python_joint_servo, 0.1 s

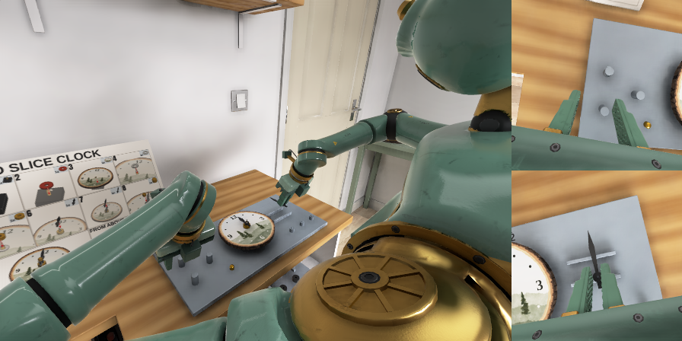R joints 103 43 -105 118 -145 86 57, 526 -172 73, 42 0 -91, 0 -100 0, 13. L joints 78 54 -73 129 -157 106 33, 485 206 92, 40 -3 -92, -9 -100 0, 45. Torso joints 250. Base. Camera 85 354 483, 68 -61 -41, -66 -75 3
right.servo_j([1.804, 0.759, -1.830, 2.062, -2.539, 1.496, 0.996])
right.gripper.move(0.013)
left.servo_j([1.367, 0.937, -1.272, 2.244, -2.745, 1.849, 0.572])
left.gripper.move(0.045)
torso.move(0.250)
base.move(0.000, 0.000, 0.000)

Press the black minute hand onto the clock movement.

right.servo_j([1.844, 0.636, -1.816, 2.057, -2.520, 1.573, 1.061])
right.gripper.move(0.009)
left.servo_j([1.365, 0.937, -1.272, 2.243, -2.746, 1.847, 0.573])
